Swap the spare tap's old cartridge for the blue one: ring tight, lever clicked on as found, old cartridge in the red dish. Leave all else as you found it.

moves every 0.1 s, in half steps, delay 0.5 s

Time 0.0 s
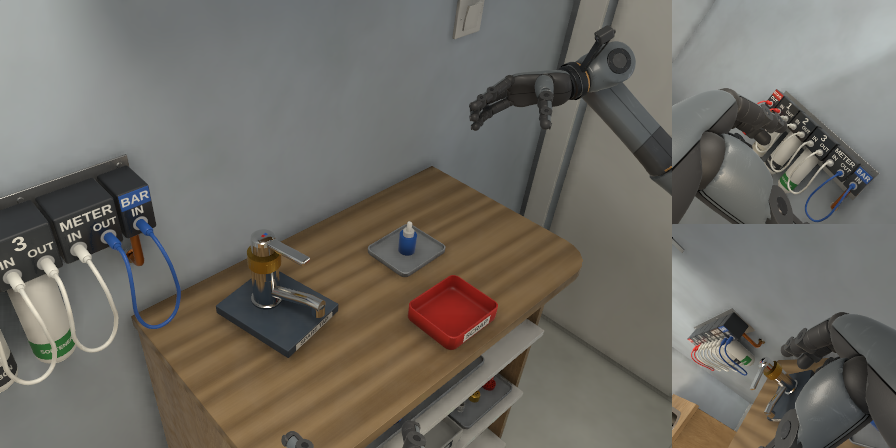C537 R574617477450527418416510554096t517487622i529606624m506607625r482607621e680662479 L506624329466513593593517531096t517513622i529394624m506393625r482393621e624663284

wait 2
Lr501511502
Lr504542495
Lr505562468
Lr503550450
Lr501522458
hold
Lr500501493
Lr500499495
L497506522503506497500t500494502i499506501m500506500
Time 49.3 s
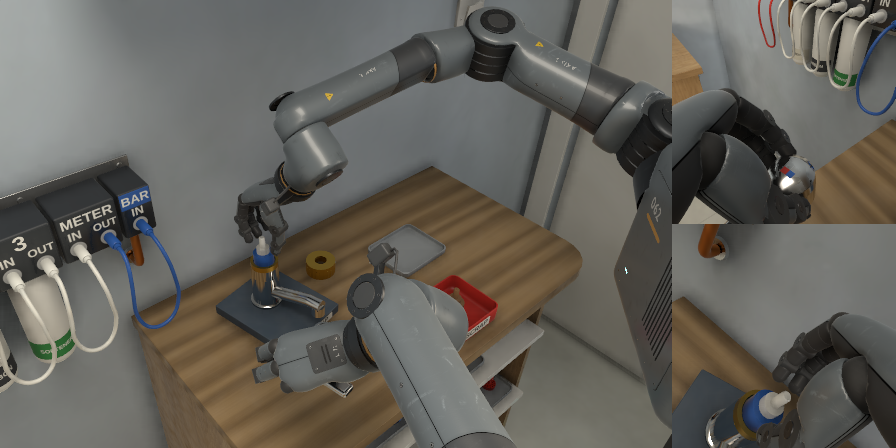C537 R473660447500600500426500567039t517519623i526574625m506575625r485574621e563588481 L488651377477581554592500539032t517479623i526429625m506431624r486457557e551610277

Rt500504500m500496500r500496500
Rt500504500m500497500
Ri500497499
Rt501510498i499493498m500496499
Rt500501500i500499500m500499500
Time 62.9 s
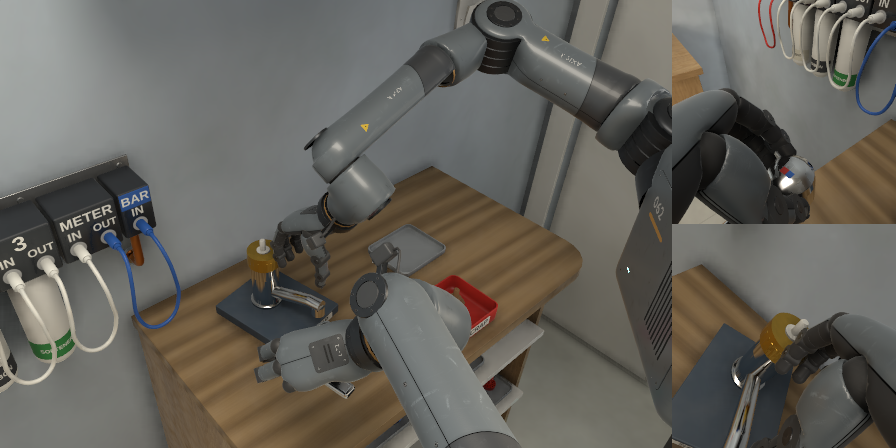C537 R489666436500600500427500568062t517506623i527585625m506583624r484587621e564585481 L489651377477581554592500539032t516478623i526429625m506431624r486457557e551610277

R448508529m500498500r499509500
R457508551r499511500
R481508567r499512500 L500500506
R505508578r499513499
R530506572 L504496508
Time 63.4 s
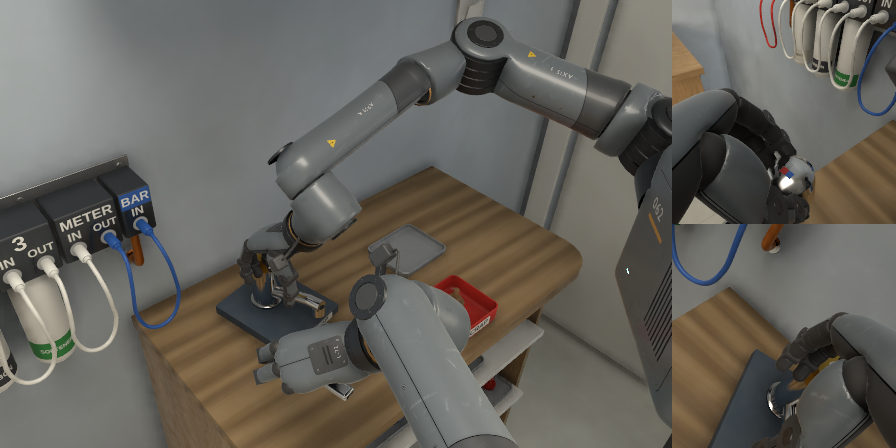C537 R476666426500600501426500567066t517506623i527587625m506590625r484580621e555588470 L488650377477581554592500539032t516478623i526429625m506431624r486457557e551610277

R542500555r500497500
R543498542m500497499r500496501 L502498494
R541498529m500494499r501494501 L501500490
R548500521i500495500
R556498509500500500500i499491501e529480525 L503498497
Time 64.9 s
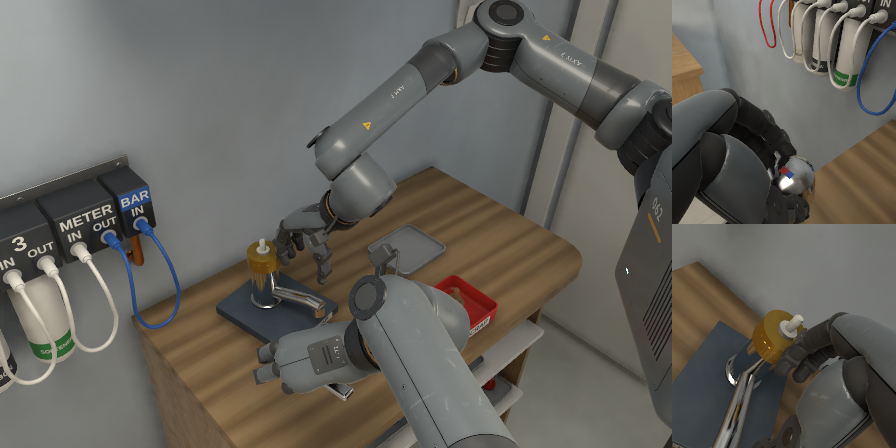C537 R489667438499600500426500567062t517505623i527581624m506587624r484588621e566585483 L488651377477581554592500539032t516478623i526429625m506431624r486457557e551610276

R444504508m500502500 L499500504
R447506530m500498500r499508500
R461506552r499511500 L498500506
R481508567r499513500
R507506579r499514500 L502498507
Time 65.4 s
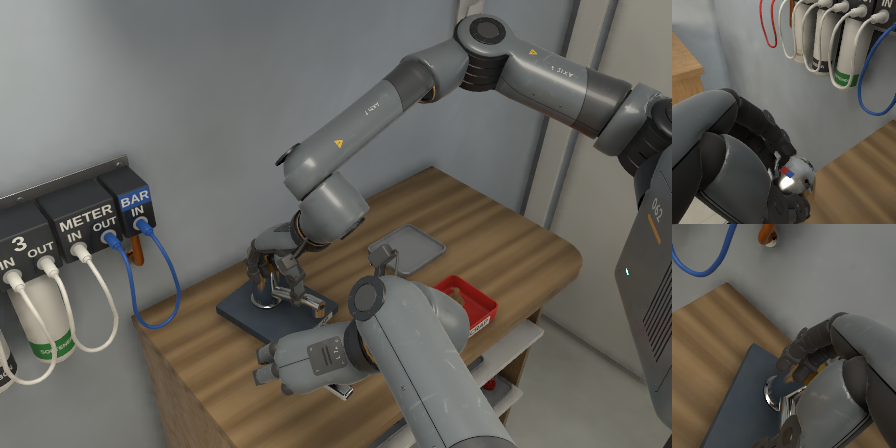C537 R479667426500600501426499567066t517506623i527587625m506589625r484582621e556588472 L488651377477581554592500539032t517478623i526429625m506431624r486457557e551610277

R533506577r499507499
R546502562498490499500r500499500
R544498549498472499500r500496500
R541500540500464500500m500495499r501494501 L501498492
R536502538500464500500m500495499
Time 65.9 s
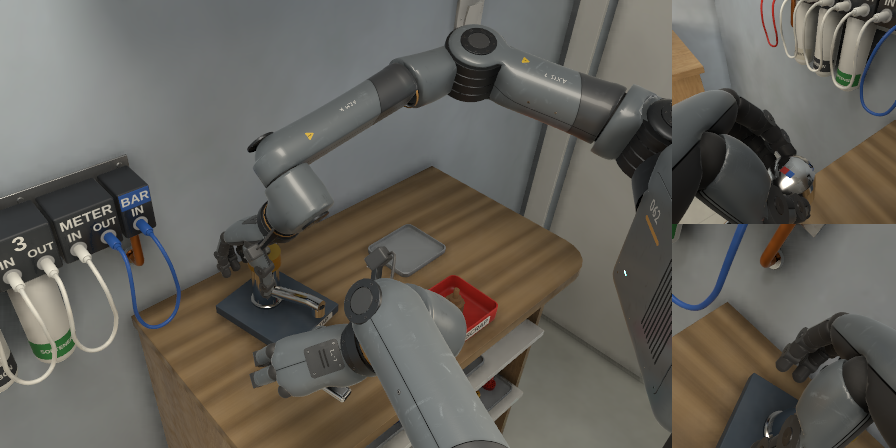C537 R468667431499600500424499565065t517506623i527587625m506588625r484587621e554591470 L487651376477581554592499540032t517478623i526429625m506431624r486457557e551610277

R503500528500464500500i499491501m500498500r500496500 L503498497
R470498509500464500500i499489501
R464498481500462500500i499490500m500501500r500499500
R476500464500466500500
R491500476499480502500i500498500 L500500500
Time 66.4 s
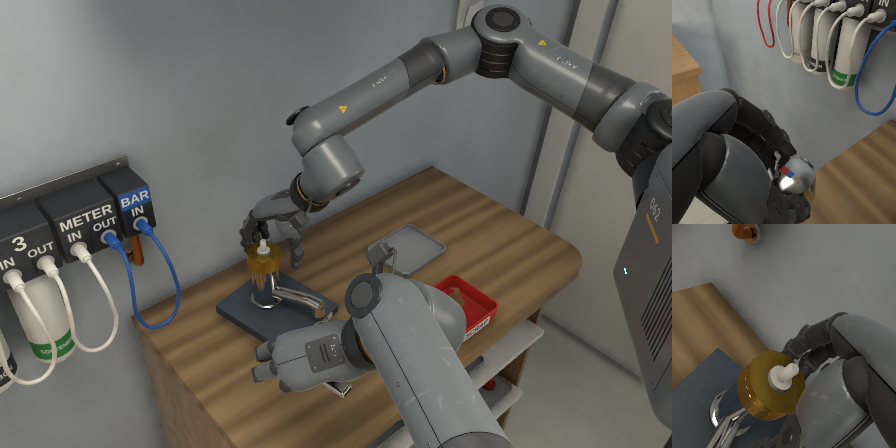C537 R478668449500600500413500549070t517505623i528595624m506588624r484590621e567588486 L488651377477581554592500539032t517478623i526429625m506431624r486457557e551610277

R500498494i500502500e499494497
Ri500504500
hold
R499502502t500504500i500496500m500497500r500497500
Rt500510500i499490500m500492500r501492500
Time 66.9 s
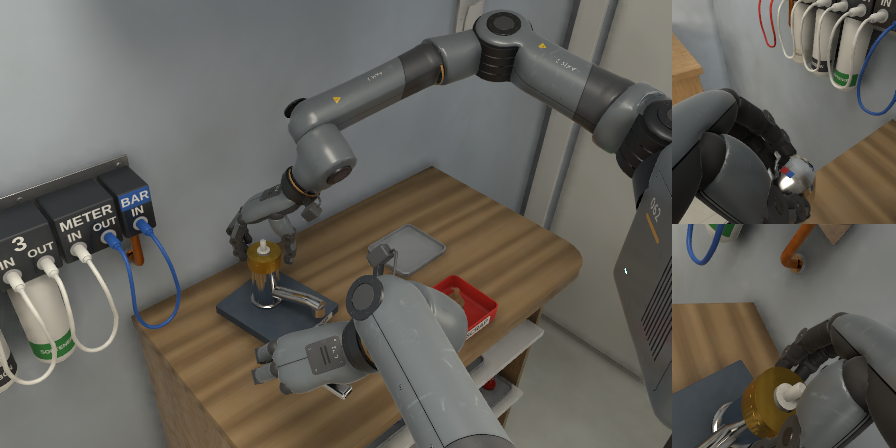C537 R473668448500600500402500520063t517505623i527583625m506587624r484588621e569591489 L488651377477581554592500539032t517478623i526429625m506431624r486457557e551610276

Rt500514500i499488500m500488500r501488500
R502498501t500512500i499488500m500488500r501488500 L501498503
Rt500507500i500496500m500499500r500495500
Rt502526495i499486497m500494498
Rt504543487i498476494m500489497
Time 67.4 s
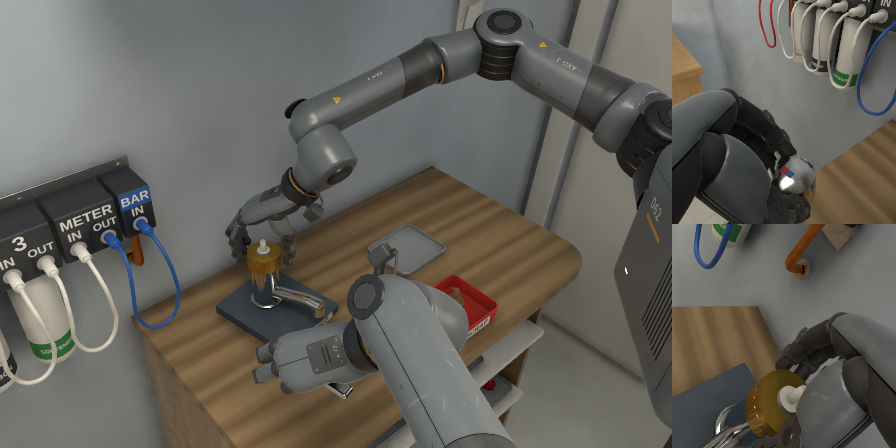C537 R473668447500600500402500518060t517508623i527583625m506586624r484586621e569591489 L488651377477581554592500539032t517478623i526429625m506431624r486457557e551610277

Rt505547483i498472492m500486496
R500498500500502500500t505548482i497469491m500483495r500499500
R499500502501514498500m500482495r500497500 L500500500
R499500502501528498500t506547482
R501500503500536500500t508547482
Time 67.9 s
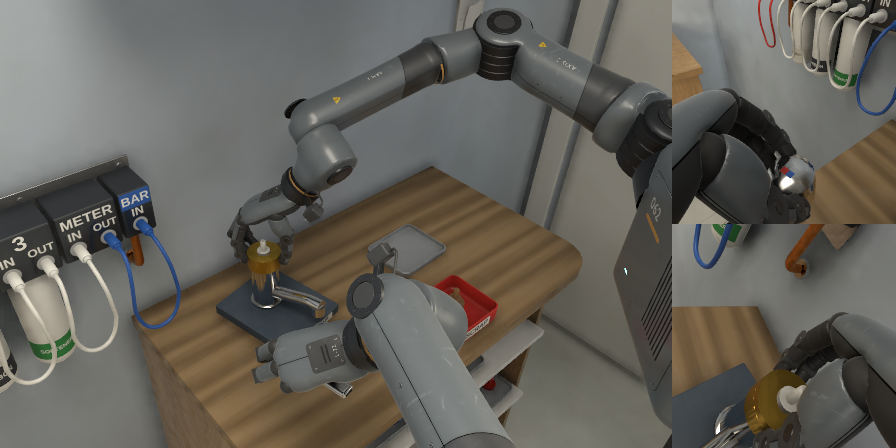C537 R473668447500600500402500518049t517514623i526579625m506581625r485574621e569591489 L488651377477581554592500539032t517478623i526429625m506431624r486457557e551610277

R501500504500538500500
R502500505501540498500
R502500505501538498500
R502500505500528500500t511547482
R504500506500520500500t512547482r500493498
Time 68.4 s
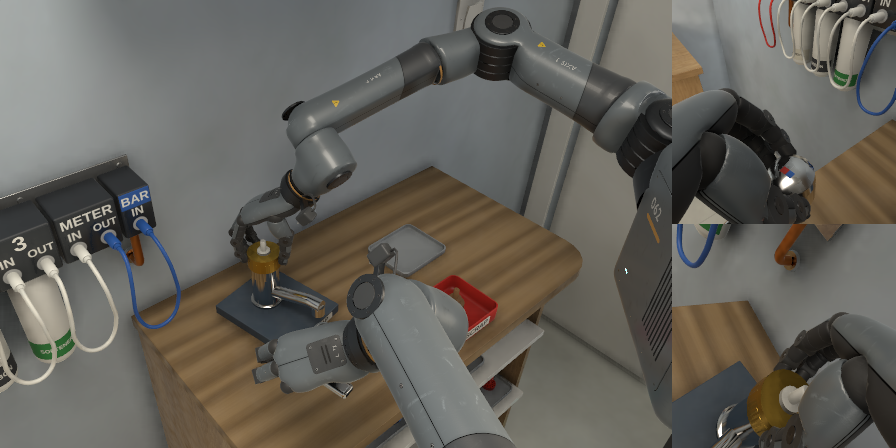C537 R473668446500600500405500531048t513516623i526578625m506581625r485572621e567590487 L488651377477581554592500539032t517478623i526429625m506431624r486457557e551610277

R504498501500494500500 B500500500
Rt513547482r500494499
R502498501r500498500
Rr500501500
Rr500503500
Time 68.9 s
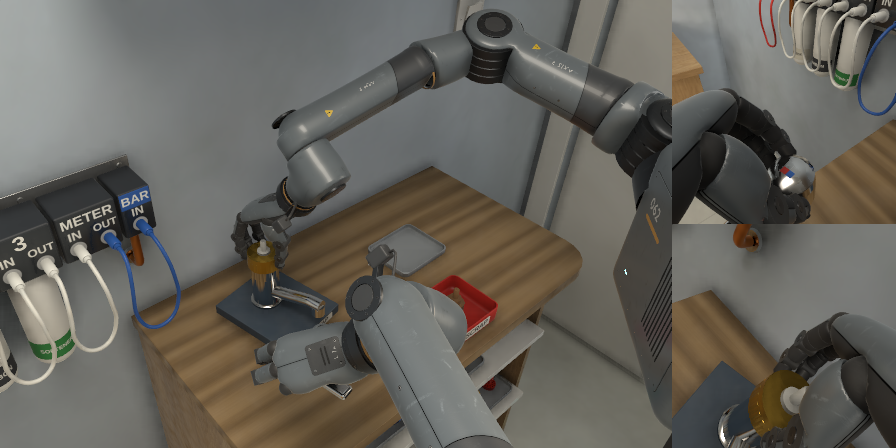C537 R472668446499600499418500557047t512516623i526578625m506582625r485572621e563589482 L488651377477581554592500539032t517478623i526429625m506431624r486457557e551610277

Rt506528493i498483497m500489498r500501500
Rt500502500i500498500m500499500r500499500
R502496501t500499500i500501500m500501500r500499500
Rt500499500i500501500m500501500r500501500
R502498501500502500500t500499500i500501500m500502500r500502500
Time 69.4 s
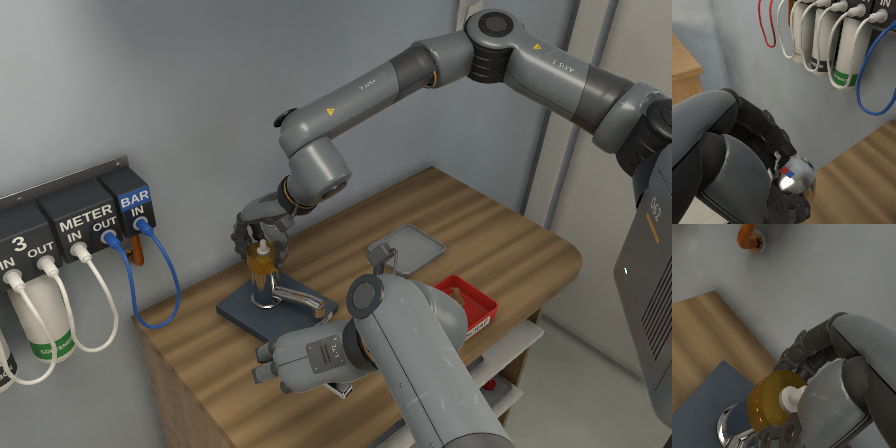C537 R473668446500600499415500553047t516516623i526578625m506581624r485571621e563589483 L488651377477581554592500539032t517478623i526429625m506431624r486457557e551610277

Rt500498500i500502500m500502500r500503500
R503494499500500500500t501491499i501508500m500507500r499511500
R501488498t501490500i501512500m500509500r499515500
R500476500t501494500i501507500m500505500
R500460500t500499500i500501500m500501500
R505452504499500502500i500496500m500497500
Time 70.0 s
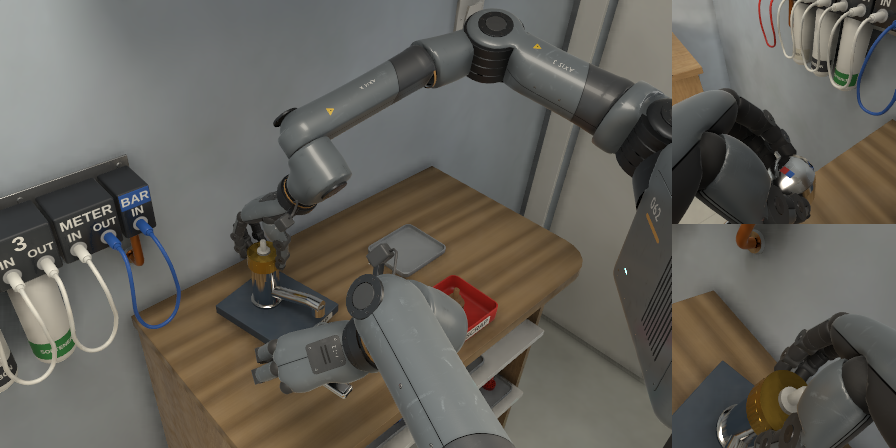C537 R473667446500600499415500553053t516513624i527581625m506584625r485572621e563589482 L488651377477581554592500539032t517478623i526429625m506431624r486457557e551610277

R516454516497504508500t500501500m500496500
R529464533495510515500 L495498509
R543474553490516524500m500499500 L480494527502498501500
R557488566488520530500 L463490551
R565498575486524533500 L452490579502498501500
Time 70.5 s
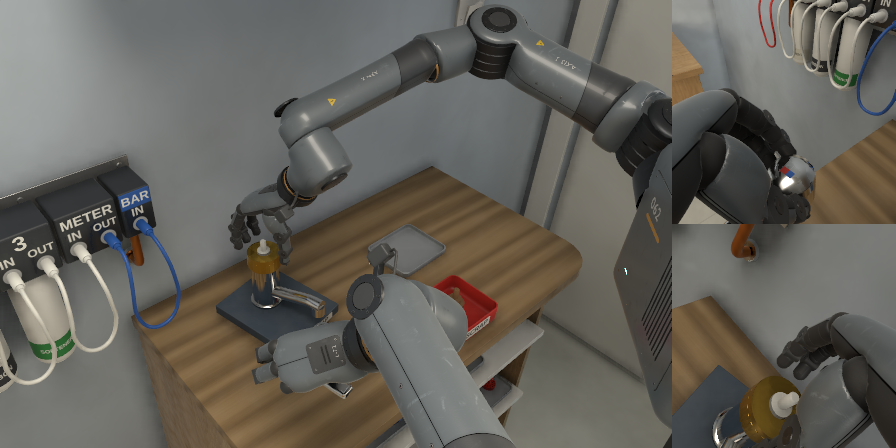C537 R473664446500600499415500553071t517504623i528591625m506592625r484587621e564587483 L488651377477581554592500539032t517478623i526429625m506431624r486457557e551610277

R568500579486524535500 L450490597
R568500579486524535500 L455492605499498502500
R566500573486524535500 L467494607497498501500
R561500568488522534500 L479496611496500501500
R550500557491518526500 L491498613493500502500
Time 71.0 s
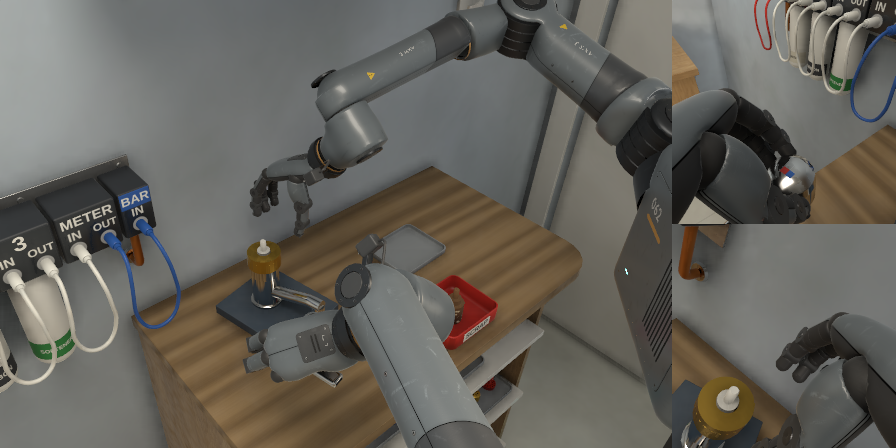C537 R481653456482598494423489563067t517505623i527588625m506588625r484588621e579583494 L484650382476580555592500540032t517478623i526429625m506431624r486457557e546612282

R537500540492514518500 L502502617491500501500
R522500522494508511500 L510504605491502501500
R507500509 L512502580492502504500
L512500551495500502500
L505500521497500501500
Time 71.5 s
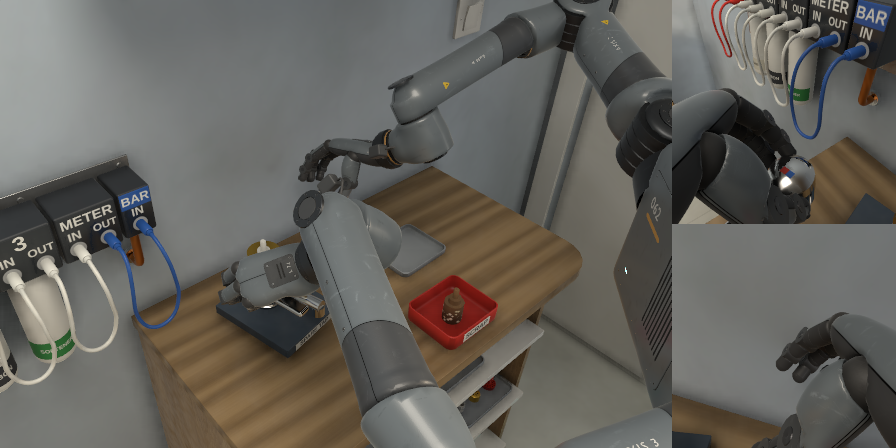C537 R498653477448585489444476579067t517505623i527588625m506588625r484588621e607585506 L473648411476581553591500541032t517478623i526429625m506431624r486457557e531616310

L501500503
hold
hold
L499500508
L496502518
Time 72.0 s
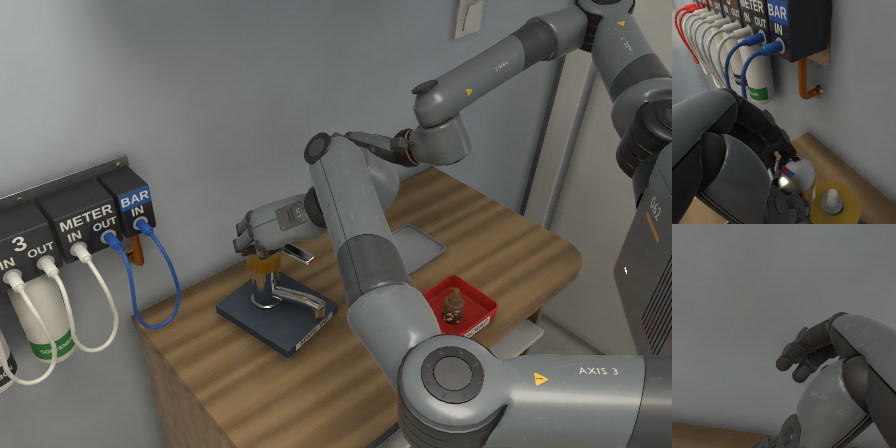C537 R503653483440579489452474584067t517505623i527588625m506588625r484588621e615585507 L475649435476585547592504540032t517479623i526429625m506431624r486457557e528613335

L492504529
L490506535
L492510529
L495512520
L497514509
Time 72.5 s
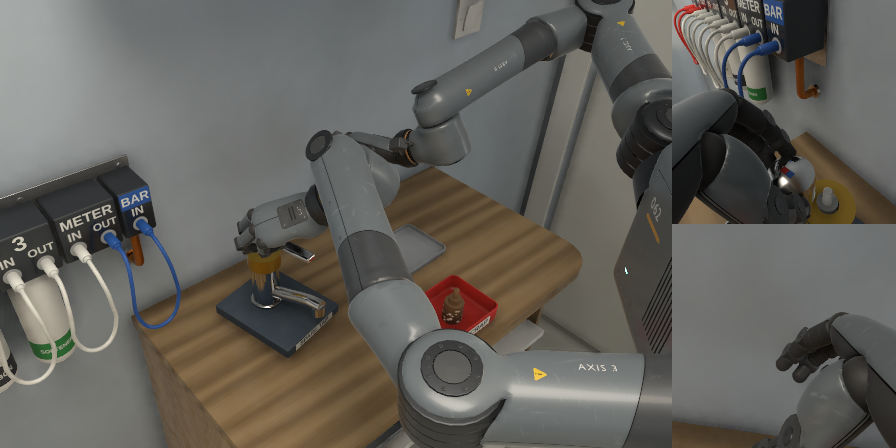C537 R503652483440579490452474584067t517505623i527588625m506588625r484588621e614585507 L475650436476585547592504540032t517478623i526429625m506431624r486457557e528613337

L499514502
L501514498
L500510500
hold
hold
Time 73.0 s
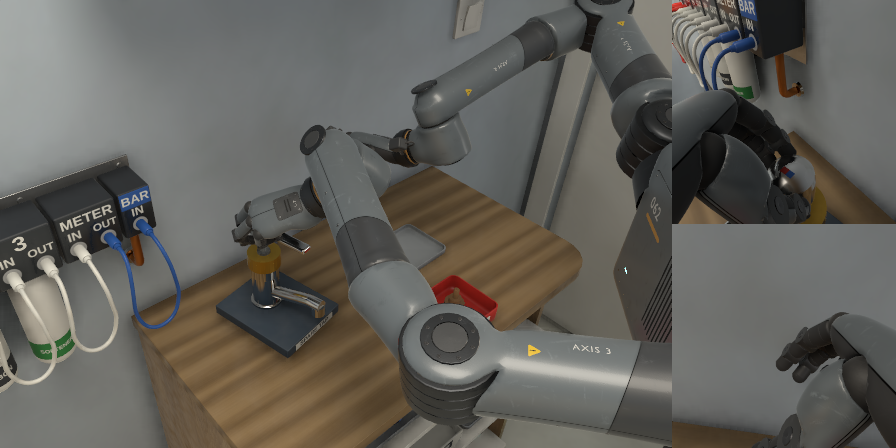C537 R503653483440579490452474584067t517505623i527588625m506588625r484588621e614585507 L473652444476585547592504540032t517479623i526429625m506431624r486457557e529614345

hold
L503510499
L503520499
L500524500e501500498
L500522500e500494500
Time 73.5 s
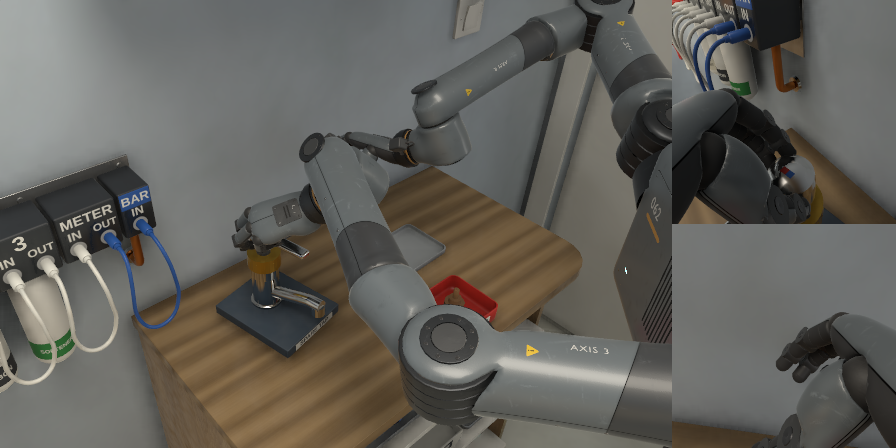C537 R503653483440579490452474584067t517505623i527588625m506588625r484588621e614585507 L472655444476585547592504540032t517479623i526429625m506431624r486457557e530615345

L501528498
L500534500t505455480m500521491
L500538500t504454479i498525492
R495504502500500500500 L500540500
hold
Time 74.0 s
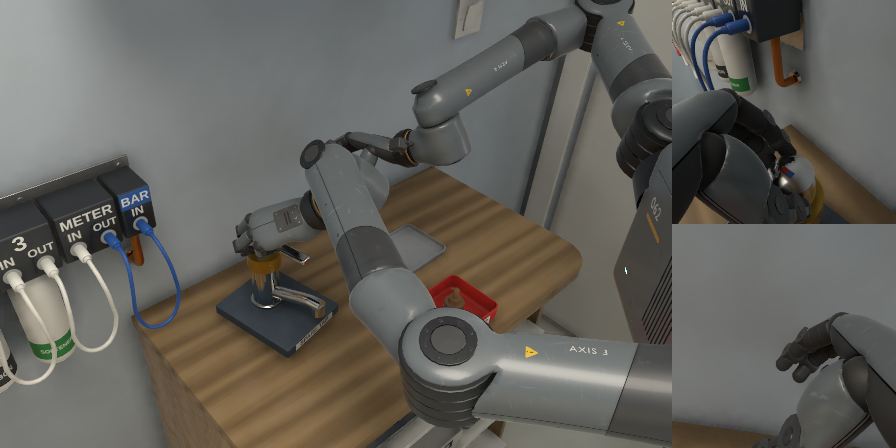C537 R503652483440579490452474584067t517505623i527588625m506588625r484588621e614585507 L472658444475585547592505540032t517479623i526429625m506431624r486457557e530615345

L497540501
hold
hold
L497516501
L497498501
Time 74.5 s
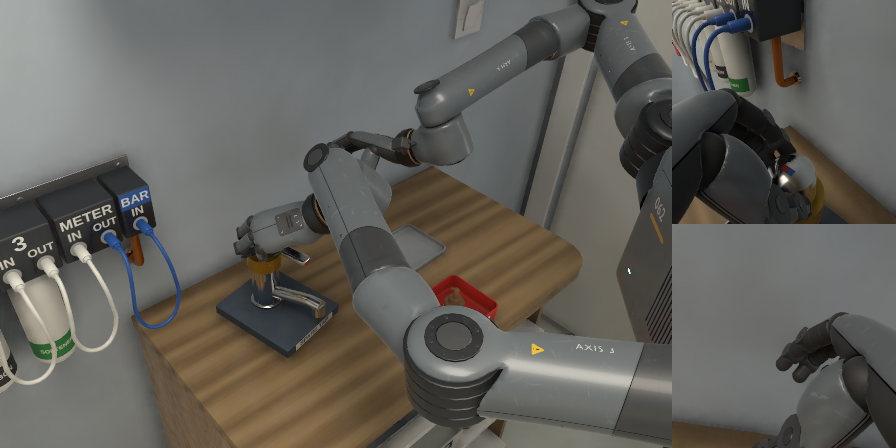C537 R504652482439579490452474584067t517505623i527588625m506588625r484588621e614585507 L473659444474584548592506540032t519478623i526428625m506430624r486457557e530615345

L497494501
hold
hold
hold
L500500500t504465487i498520494m500517493
Lt501487497i499507499m500506498
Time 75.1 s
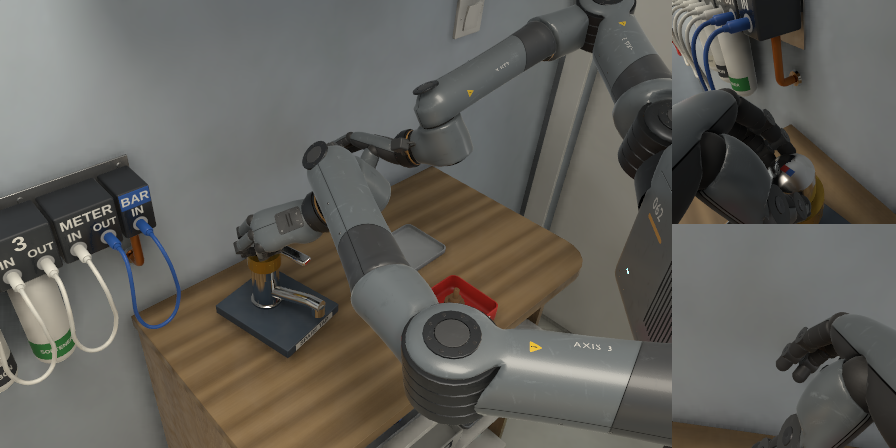C537 R503653483439579490452474584067t517505623i527588625m506588625r484588621e614586507 L473658444475585547592505540032t518478623i526428625m506430624r486457557e530614345

L500502500t500501500i500499500m500499500
L500502500500502500500t500501500i500499500
Lt500501500i500498500m500498500
L500500500t500501499i500498500m500497500
L501494498t500505499i501494500m500494500r500501502
L501484496t500511500i501490500m500489500r500501505
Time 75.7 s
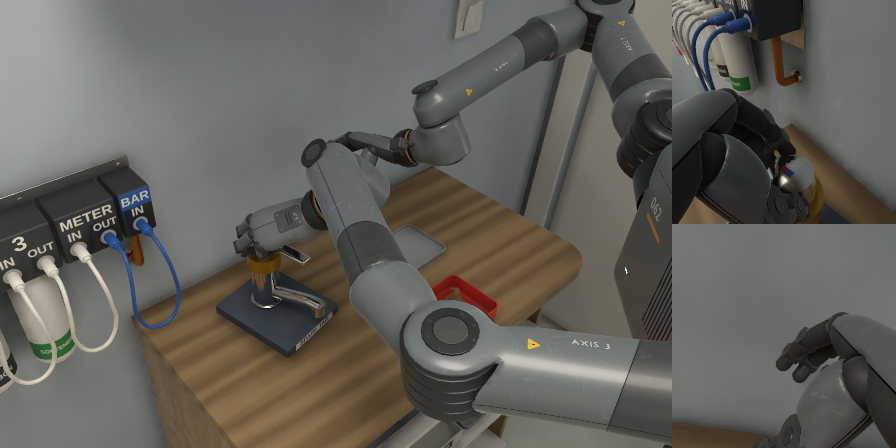C537 R503652483439579490452474584067t517505623i527588625m506588625r484588621e615585507 L473658444475585547591505540033t517478623i526427625m506430624r486457557e530614346

L504470495i501490500m500490500r500501505
L505460491t500505501i500495500r500501505
L512456483i500500499r500501505
L522458474i500502500r500501504
L533464461i500501500
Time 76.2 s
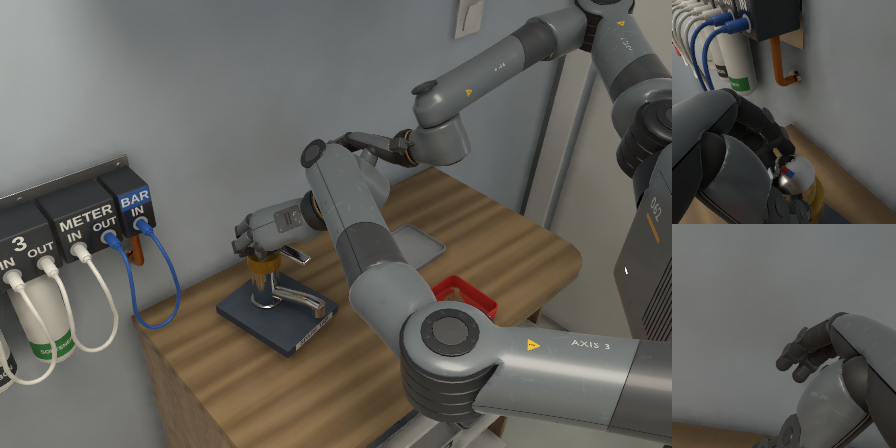C537 R503653483440579490452474584067t517505623i527588625m506588625r484588621e614585507 L472658444475585547592505540042t517482623i526423625m506426624r486457557e530614345

L543472449e494494443
L547478442
L547478444r500500501
L536484457
L524492472
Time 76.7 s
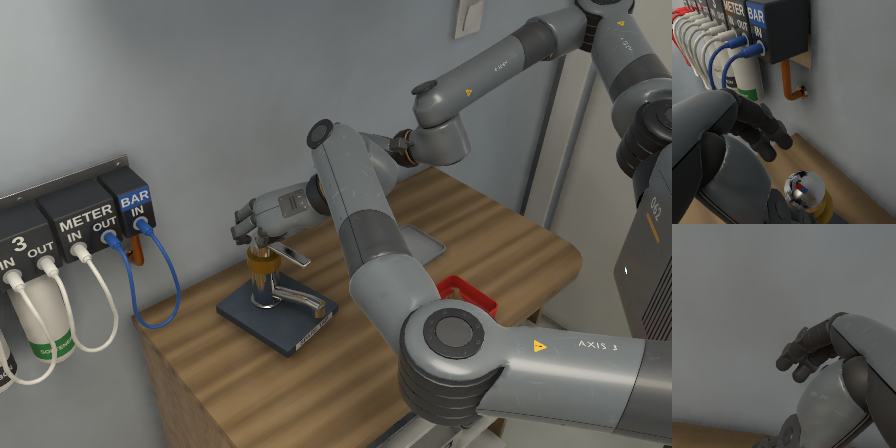C537 R503653483440579490452474584067t517505623i527588625m506588625r484588621e614585507 L475648441475585547592505539059t517491624i527416624m506416624r487459565e528609341

L512496489
L503498497
hold
hold
L493504508t500498500i500501500m500501500
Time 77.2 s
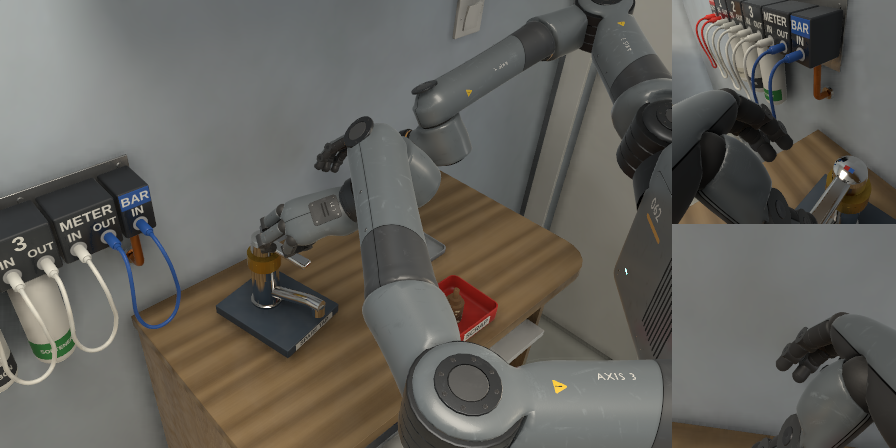C537 R503652483439579490452474584067t517505623i527588625m506588625r484588621e615586507 L487641427475584547592505540059t517491624i527416625m506416624r487459567e528607326

L483508519503500499500t500496500i500503500m500502500r500500499
L469514534505500498500t500499500i500501500m500501500r500501500
L457520544507500498500
L450522553508500501500
L452524553508500501500
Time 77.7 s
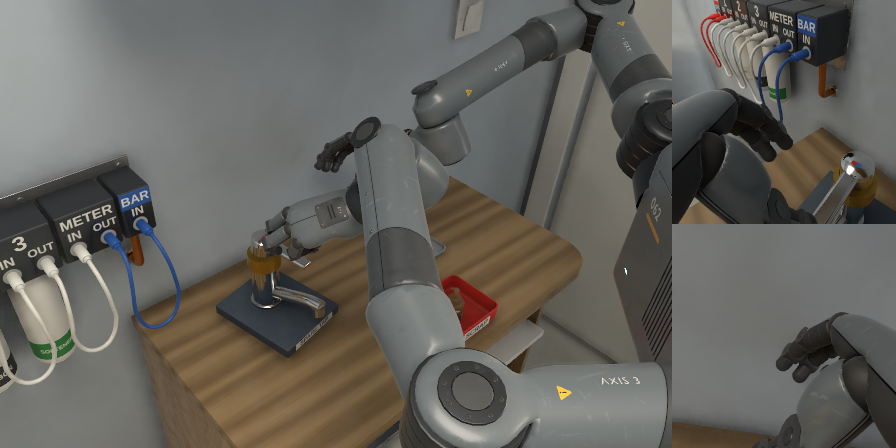C537 R503653483439579490452474584067t517505623i527588625m506588625r484588621e615586507 L488641426475585547592505540059t517491624i527416625m506416624r487459567e528606324

L459528545506500500500
L469530534506500500500r500499500
L483532519
L492534510
L498532506
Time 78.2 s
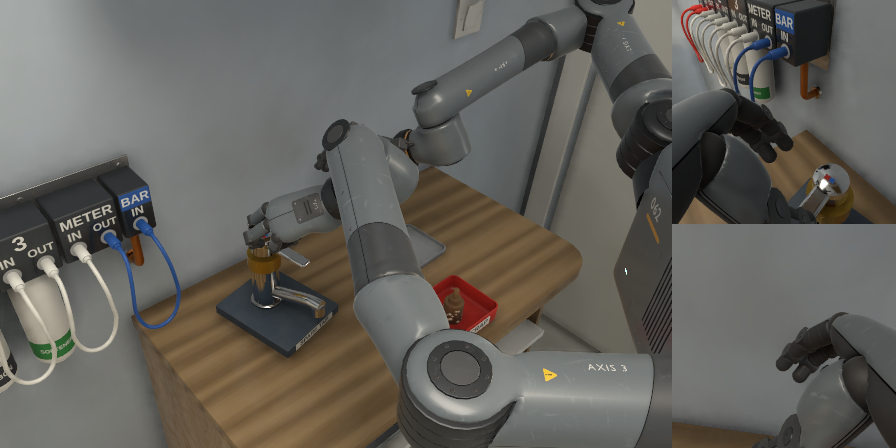C537 R503653483440579490452474584067t517505623i527588625m506588625r484588621e615586507 L479645435477583551592502540056t517489624i527417625m506417624r487460567e528609333

L500528506
L499520504
L499514502
hold
hold
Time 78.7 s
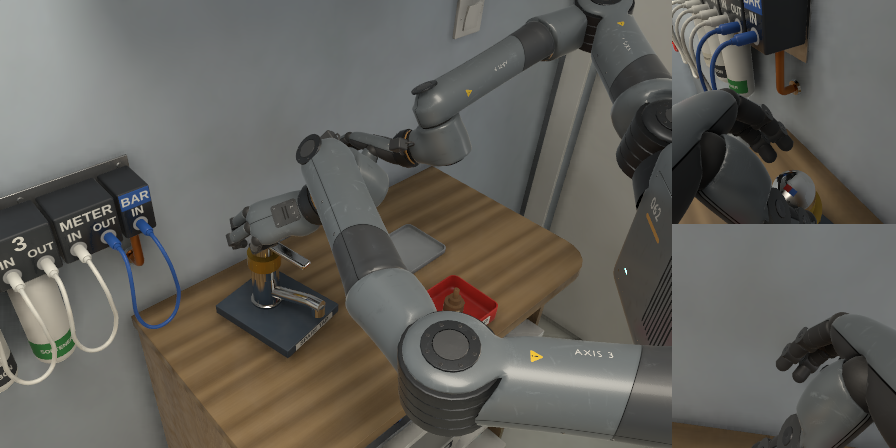C537 R503653483440579490452474584067t517505623i527588625m506588625r484588621e615586507 L472653444477581554592500540056t517490624i527417625m506417624r487459567e529613341

hold
hold
Lt500498500i500503500m500503500
Lt500496500i500505500m500505500
Li500505500
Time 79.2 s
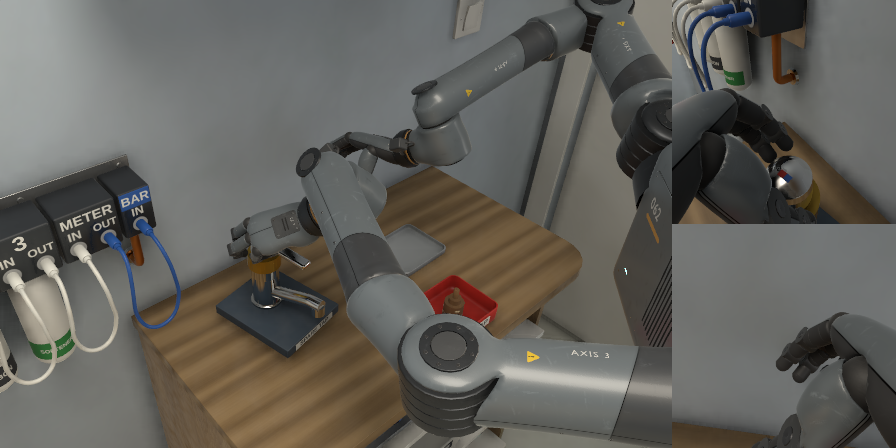C537 R503653483440579490452474584067t517505623i527588625m506588625r484588621e615586507 L472658445477581554592500540056t517490624i527417625m506417624r487459567e529615343

Lt500496500i500505500m500505500
Lt500496500i500505500m500505500
Lt500496500i500505500m500505500
Lt500496500i500505500m500505500
Lt500496500i500505500m500505500
Lt500500499i500505500m500499500
L500500500t501482496i499507498m500507497r500500498
